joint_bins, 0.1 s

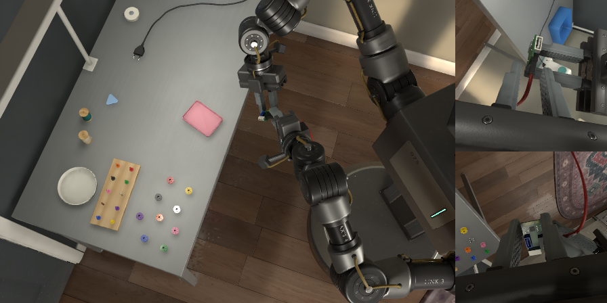R joints -1 124 16 118 -42 57 -63, 390 -348 280, 6 57 -82, -66 64 40, 24. L joints 98 -18 -57 80 -66 -2 3, 389 -313 298, -7 -82 -57, -6 -56 82, 24. Torso joints 591. Camera 691 89 1472, -12 -30 -95, -90 44 -2

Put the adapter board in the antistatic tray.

128 128 128 128 128 128 129 0 130 133 131 134 125 131 132 92 128
